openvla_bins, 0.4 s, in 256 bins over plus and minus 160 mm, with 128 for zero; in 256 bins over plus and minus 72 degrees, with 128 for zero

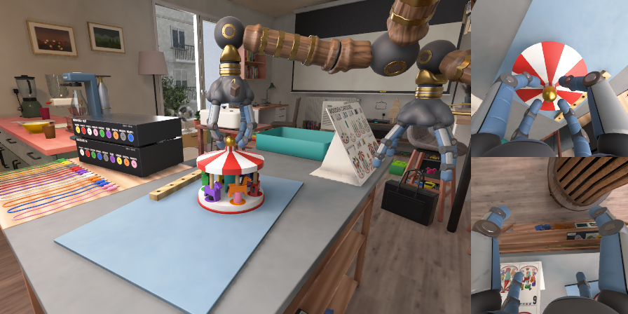R 518 14 714, 1 96 28, -100 1 -3, 195, tips 0 -110 179, 109 0 179, 0 109 179, -109 0 179. L -14 -48 721, 0 96 28, -61 22 -76, 56, tips 0 39 179, 38 -1 178, -1 -37 178, -38 1 178. Base. Camera 346, 0 -96 -28

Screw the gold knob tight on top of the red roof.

128 128 128 128 128 128 255 128 128 128 128 128 128 128 128 128 128 128 128 128 120 126 128 128 128 77 128 128 128 128 128 128 128 128 128 128 128 128 128 128 128
